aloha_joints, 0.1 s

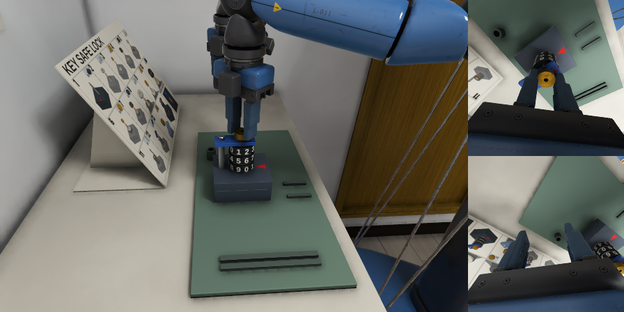R joints -3 16 88 0 -105 -42, 533 -195 162, 0 0 -100, -71 71 0, 60. L joints -26 23 76 0 -99 72, 521 -5 149, -1 0 -100, -71 70 0, 28. Torso joints 815. Base. Camera 576 501 426, -7 -83 -55, -100 7 1
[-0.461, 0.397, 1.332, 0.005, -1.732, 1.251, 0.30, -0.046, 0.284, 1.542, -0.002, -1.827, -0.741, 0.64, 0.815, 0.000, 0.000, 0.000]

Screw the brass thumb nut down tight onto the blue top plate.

[-0.461, 0.399, 1.331, 0.004, -1.735, 0.911, 0.16, -0.046, 0.283, 1.542, -0.002, -1.827, -0.741, 0.64, 0.815, 0.000, 0.000, 0.000]
